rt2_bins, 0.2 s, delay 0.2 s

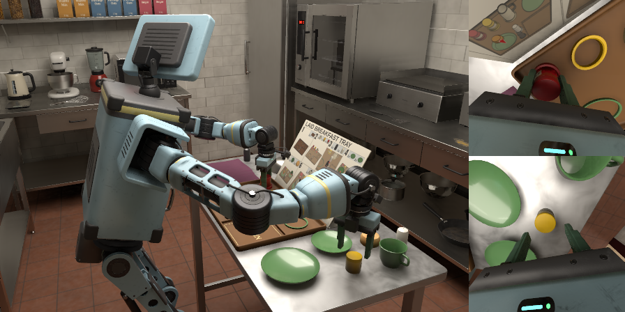R 510 -546 79, -1 0 -100, 50 -87 -1, 68. L 520 56 28, 0 0 -100, -72 -70 0, 44. Base. Camera -135 -1336 742, 32 87 -36, 93 -36 -3

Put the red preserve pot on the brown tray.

0 131 131 112 128 128 128 96 128 128 128 128 128 128 121 128 128 128
